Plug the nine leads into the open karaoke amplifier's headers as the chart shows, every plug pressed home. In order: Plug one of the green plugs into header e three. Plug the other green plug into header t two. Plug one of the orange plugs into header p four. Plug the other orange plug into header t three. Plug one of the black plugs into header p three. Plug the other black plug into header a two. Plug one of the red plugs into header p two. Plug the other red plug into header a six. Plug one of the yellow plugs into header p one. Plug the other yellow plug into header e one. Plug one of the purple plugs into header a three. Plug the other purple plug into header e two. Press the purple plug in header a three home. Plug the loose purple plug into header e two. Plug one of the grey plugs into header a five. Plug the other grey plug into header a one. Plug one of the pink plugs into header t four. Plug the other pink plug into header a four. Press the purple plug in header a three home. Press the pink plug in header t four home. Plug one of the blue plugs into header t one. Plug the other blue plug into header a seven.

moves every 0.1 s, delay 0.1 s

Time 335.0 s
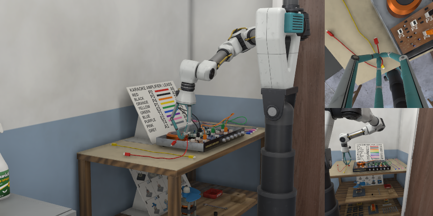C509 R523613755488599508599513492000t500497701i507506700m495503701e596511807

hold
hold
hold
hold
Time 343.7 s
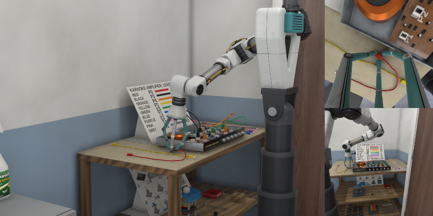C509 R514631767487599508577515438023t500482700i515509699m484509699e596524805

Rt500501500
Rt500505500i497498501m504498500
hold
Rt500501500i496498500m504498500
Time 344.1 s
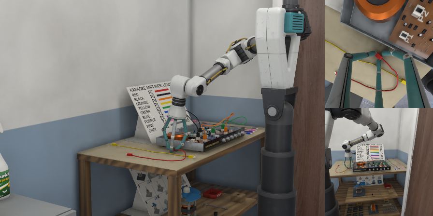C509 R514631767487599508577515438022t500483700i515508699m485508699e596524805

Ri495497500m504498500
Ri495497500m501500500
Rt500504499i496498499m504498499
Rt500506498i494498497m505497497
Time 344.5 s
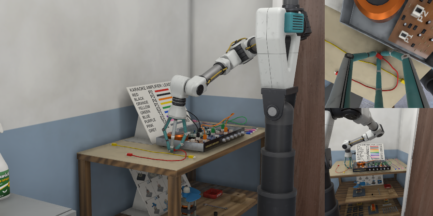C509 R514631767487599508577515438017t500484700i513506700m488506700e596524805

hold
Rt500504499i494497498m505498498
hold
hold
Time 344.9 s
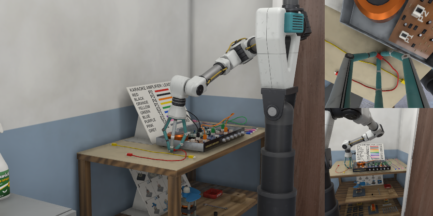C509 R514631767487599508577515438014t500486699i512506699m488506699e596524804

Rt500503499i496498499m504499499
R500498499t500501500i499500500m501500500
R500497499t500499500i501500500m499500500
R501496499t500498500i501501500m499501500
R502496497500499500500t500498500i502501500m498501500
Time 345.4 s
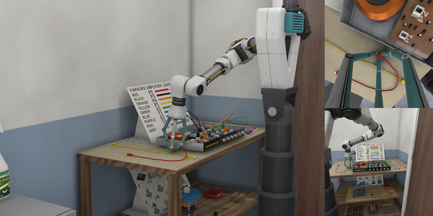C509 R514630767487599508577515438017t500485699i513507700m487506699e596524805

R503497496500498500500t500498500
R503500496t500499500i502501500
R502502498t500499500i501501500m499501500
hold
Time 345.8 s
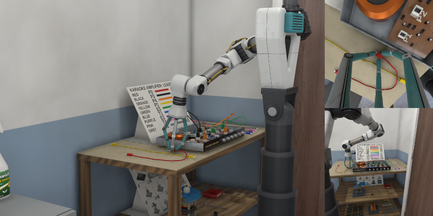C509 R515630766487599508578515440021t500483699i515508700m486508699e596524805

R500501499
hold
Rt500504500i495498500m504498500
hold
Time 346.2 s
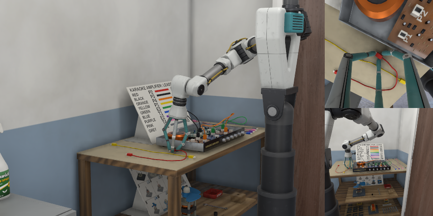C509 R515631766487599508578515440022t500482699i515508700m485508699e596524805

Rt500499500i495497500m504498500
Rt500501500i498499499m501500500
Rt500505498i493496497m505497498
hold
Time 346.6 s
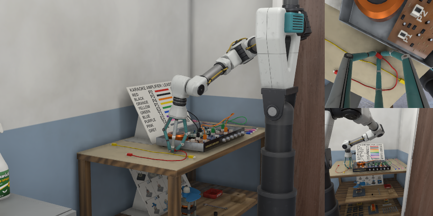C509 R515631766487599508578515440017t500483700i513507700m488506700e596524805

Rt500505499i494497498
hold
hold
R501497498t500508498i490495497m510496497
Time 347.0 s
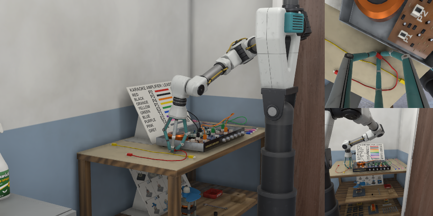C509 R515631766487599508578515440016t500484699i512506699m488506699e596524805

R501494498t500510497i488493496m512495496
R500490498
R500487499i487493495m512495495
R500485499t500503499i487496495m512495495
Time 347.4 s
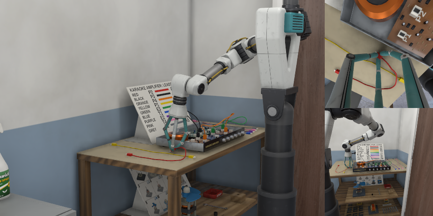C509 R515629766487599508578515440009t500492697i511504699m489504699e597524805

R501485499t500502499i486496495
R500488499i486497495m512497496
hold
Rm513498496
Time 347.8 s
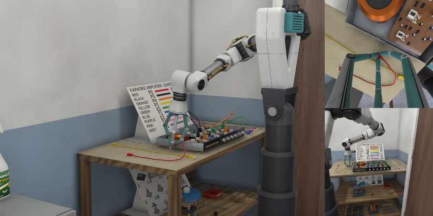C509 R515625766487599508578515440008t500492697i511504699m489503699e597522806

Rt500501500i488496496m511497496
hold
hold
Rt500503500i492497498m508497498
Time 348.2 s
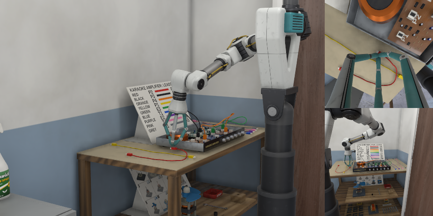C509 R515625766487599508578515440000t500493697i505502697m494502697e597521806

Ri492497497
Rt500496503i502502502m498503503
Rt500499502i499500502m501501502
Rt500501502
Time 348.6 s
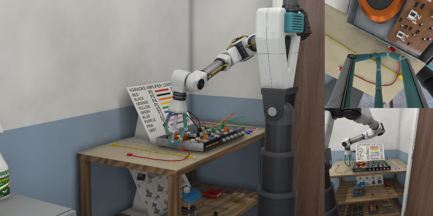C509 R515625766487599508578515440002t500491699i506503699m494503699e597521806

Rt500504500i496498500m504498500
R503499497500501499500t500494500i507504500m494504500
R507499495500502498500t500490500i510506500m491506500
R513499491500504496500t500491500i509506500
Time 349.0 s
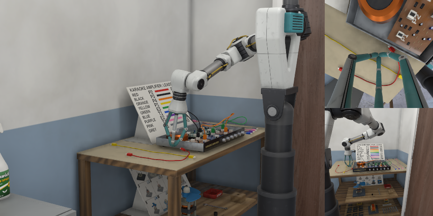C509 R515625766488599508578514439007t500489700i508504700m492505700e597521806

R518499487499506495500e499498500
R522500484499508493500
R525500483499510492500
R526503483499510492500
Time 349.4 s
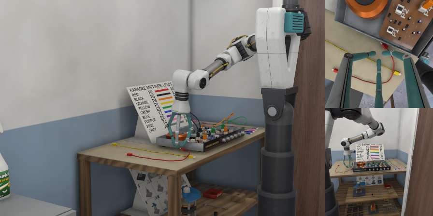C509 R521625762494600507574509434022t500483700i515509700m485509700e596521806

R524506483499509492500
R519510487499507494500
R511513491
R506513495
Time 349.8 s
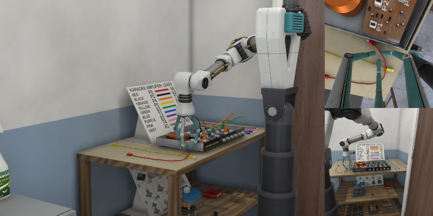C509 R529627758502600506568503427022t500483700i515509700m485509700e595523805

R502511497500501499500
R501506499
hold
hold
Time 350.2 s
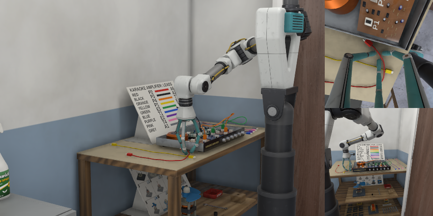C509 R530631757504600506567502426022t500483700i515509700m485509700e595525804

R501500499t500503500i497498500m503498500
Rt500506500i495497500m505497500
Ri495497500
Rt500506500i495497500m505497500
Rt500506500i495497500m505497500
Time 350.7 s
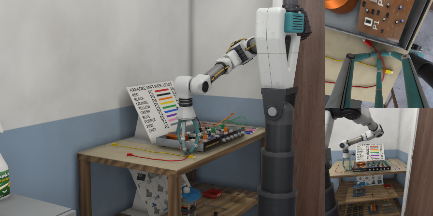C509 R530631757504600506567502426013t500488700i511506700m489507700e595525804

Rt500506500i495497500m505497500
Rt500506499i494496499m505497499
Rt500507499i494496499m506496499
Rt500507499i493495499
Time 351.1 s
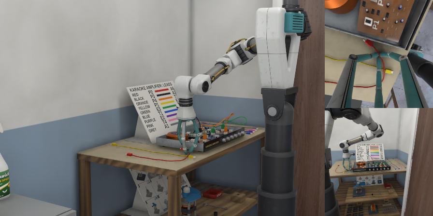C509 R530631757504600506567502426005t500493700i507505701m491505700e595525804

Rt500502499i498497498m506496499
Ri498497498m507496499
hold
Rm507496499
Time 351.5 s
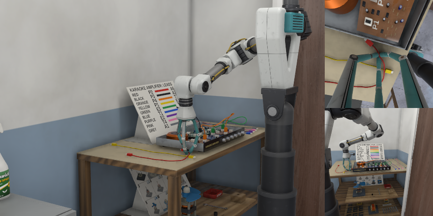C509 R530631757504600506567502426003t500493700i507505701m493504701e595525804

hold
Rm507496499
Rt500505498i494496497m507496497
Rt500510496i488493495m512493494
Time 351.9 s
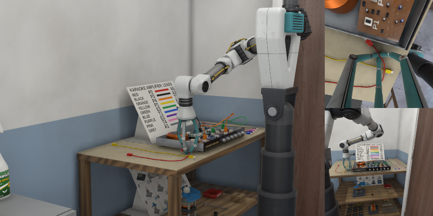C509 R530631757504600506567502426002t500493700i508505701m494503701e595525804

Rt500513495i483490493m517491492
R500499499t500513495
R500495499
R500491498
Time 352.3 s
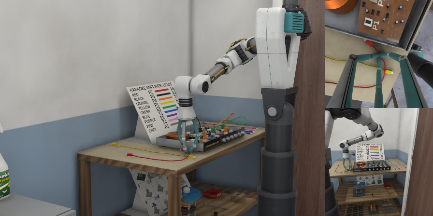C509 R530631757504600506567502426000t500494699i505504700m496502700e595525804

R499486497i486491493
R498484495500499500500
R495486495499492500500
R493491496498485500500m515491493
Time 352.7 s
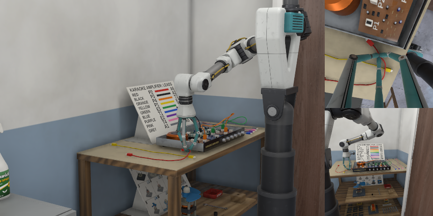C509 R530628757504600506567502426000t500495699i505504700m496503700e595524804

R491495497498479500500
R491496498498477501500
R491496498498476501500
R491497498498476501500
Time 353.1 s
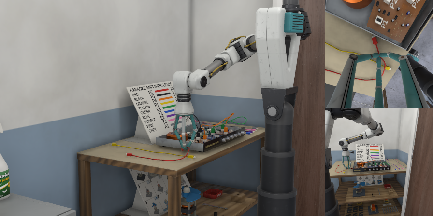C509 R527626756503600505580501440000t500495699i505504699m496502700e594521804

R491497498497476501500
R491498498497476500500e495491500
R490497499497476501500
R491497498498477501500
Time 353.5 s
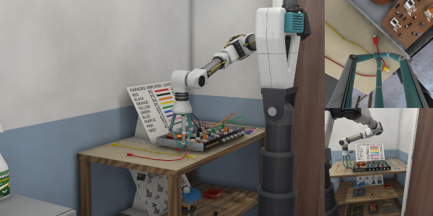C509 R524625756501600502593500464000t500495699i505504699m496502700e592519804

R493497498499483501500
hold
hold
hold
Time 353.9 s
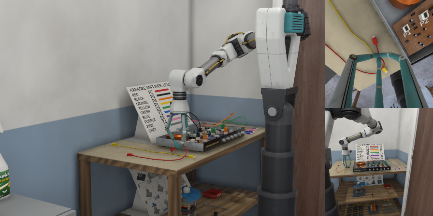C509 R521624755500600500599500484000t500495699i505504699m496502700e591517804

R501499499
hold
hold
hold
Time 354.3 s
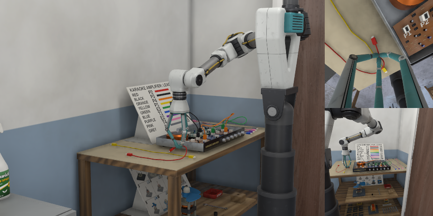C509 R521624755500600500599500485000t500495699i505504699m496502700e591517804

R500504498
R500509497
R500513496
R500514496
R500512496
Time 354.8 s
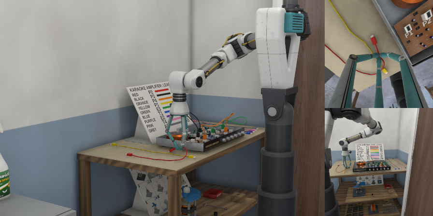C509 R521627755500600500599500485000t500495699i505504699m496502700e590519804

R500509497
R500505498500500500500t500506497i492494496m509495495
Rt500495499i503501498m497502498
Rt500488500i511505500m488507500
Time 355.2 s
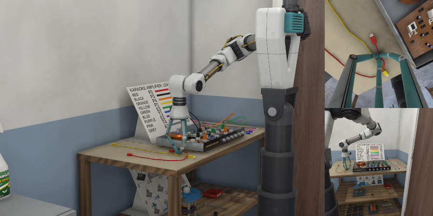C509 R521630754500600500599500485000t500494699i505504699m496502700e590521803

Rt500487501i511506501m487508501
Rm490506501
Ri503501500m497502500
hold
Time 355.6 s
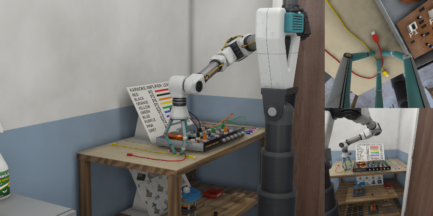C509 R521631754500600500599500485025t500481699i516510700m484509700e590521803

R501498499
R501494499
R500488499
R499480500
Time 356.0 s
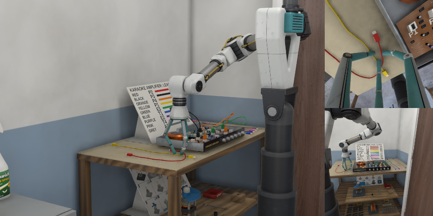C509 R521630754500600500599500485026t500481699i517509699m483510699e590521803

R497475502500502500500
R493479510501509502500t500505498i494497498m506497498
R489486518502518503500t500501500i499500500m501499500
R485493525502526505500t500503499i496498499m504497499
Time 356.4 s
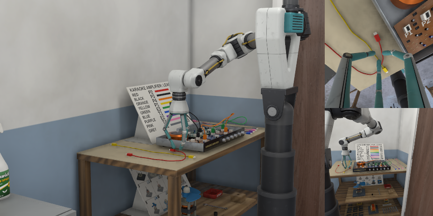C509 R520624755499600500598501482023t500482699i515509699m485509699e591518804

R483496528502529506500t500498501i502501501m498501501
R482497528503530506500i502501501e508503503
R484497527503528506500e505502502
R488498519502521504500
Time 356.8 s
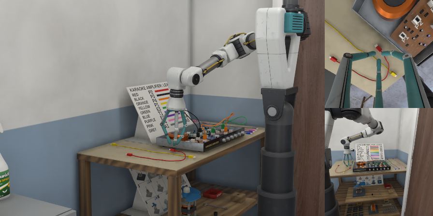C509 R515622765494600503589507454022t500482699i514508699m485508699e594518805

hold
hold
hold
hold
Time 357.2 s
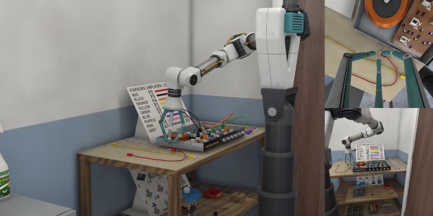C509 R512622770492599506578510439023t500482699i515509699m485509699e594518805

hold
hold
hold
hold
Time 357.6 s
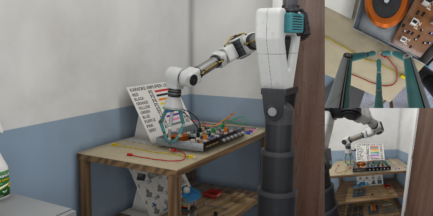C509 R512622770492599506578511439023t500482699i515509699m485509699e594518805

hold
R504504495501503501500
R507509491502506502500
R510514488502508503500
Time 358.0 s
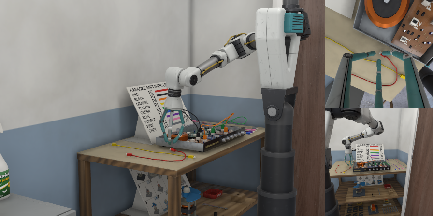C509 R512622770491599507578511439023t500482699i515509699m485509699e594519805

R509515488502508504500
R507515491501506503500
R504514494
R501511497
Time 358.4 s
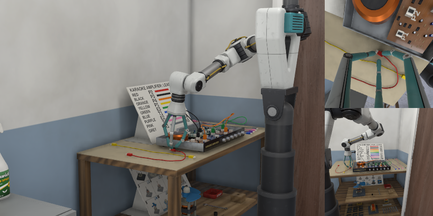C509 R514627767489599509572515432023t500482699i515509699m485509699e595523805

R500508498
R500505499
Rt500501500
hold
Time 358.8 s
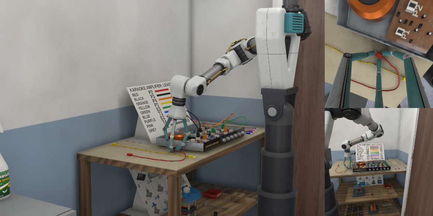C509 R515631766488599510571515432023t500482699i516509700m485509699e595525804

Rt500499500i498499500m502499500
Ri496498500m504498500
hold
Rt500501500i499500500m500499500
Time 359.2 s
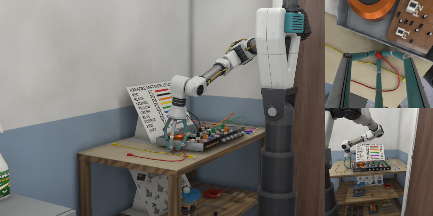C509 R515631766488599510571515432022t500481699i515508700m487508699e595525804

Rt500505499i496498498m504498498
hold
Ri495497499m504498499
Ri496498499
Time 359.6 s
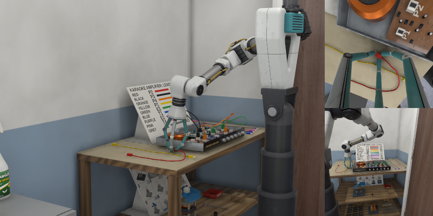C509 R514631766488599510571515432018t500482699i513507699m489507699e595525804

hold
hold
R501497498t500508498i491495497m508495497
R501493498t500510497i489494496m510494496
R500489498m511494496
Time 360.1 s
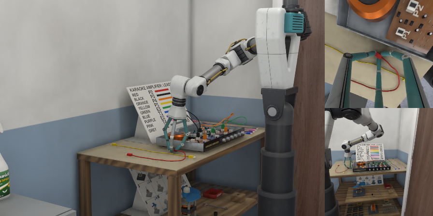C509 R515631766488599510571515432017t500482699i512507699m489506699e595525804

R500486499t500506498i488494496m512495496
R500485499
R500485499i488497496
R500489499m511498496
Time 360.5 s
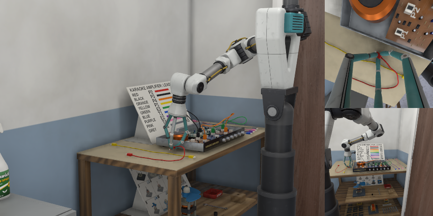C509 R515627766488599510571515432010t500490697i512504699m489503698e596524805

R500493499
Rm512498496
hold
Ri487498496
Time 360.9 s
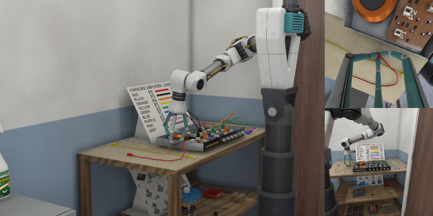C509 R515625766488599510571515432010t500490697i511504699m489503698e596522805

Rt500501500
R500494500m512499496
R499485501502499502500
R496478507504497505500m513499496
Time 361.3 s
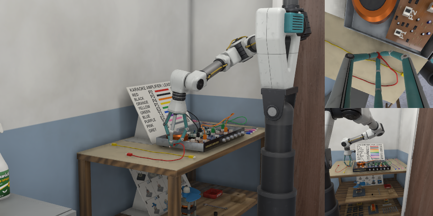C509 R515624766488599510571515432010t500490697i511505699m489503698e596522805

R492477515508493510500
R489482526512491515500
R488488532515489519500i487498495
R491494534516490520500
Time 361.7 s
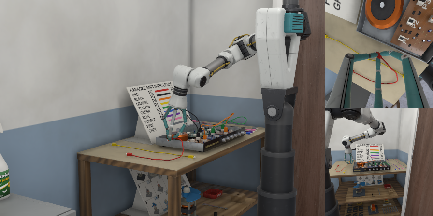C509 R512618771479597516573526437010t500490697i511505699m489504698e600520807

R496499529515491519500
R500505520512493515500
R503511511m513499496
R503511504504497505500t500500501
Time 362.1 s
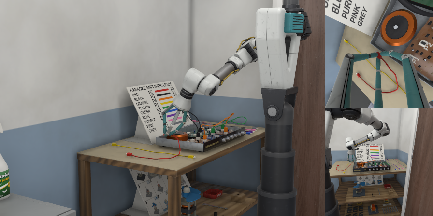C509 R508617782458586528571550451010t500490697i511505698m489504698e610523810

R502508500
hold
hold
hold
